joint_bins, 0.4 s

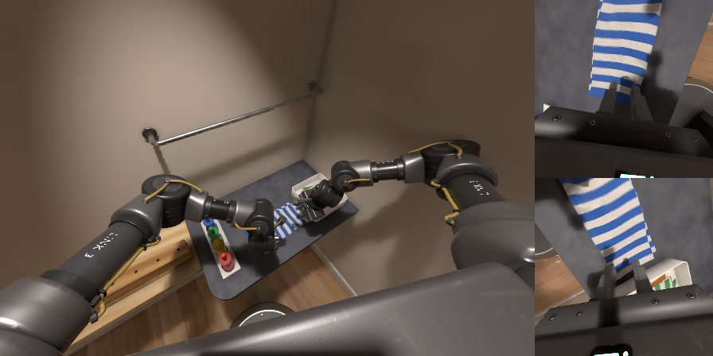R joints 73 45 -108 109 -43 -27 42, 483 -232 103, 26 23 -94, 94 14 30, 28. L joints 69 -9 -113 93 -69 -47 119, 417 -69 80, 40 -13 -91, -88 -33 -34, 23. Torso joints 880. Base. Head -11 49. Camera 127 -16 773, 65 -13 -75, -20 -98 0

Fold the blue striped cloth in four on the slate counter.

129 123 138 126 116 133 176 82 140 143 141 147 128 137 123 66 128 128 128 128 128 128
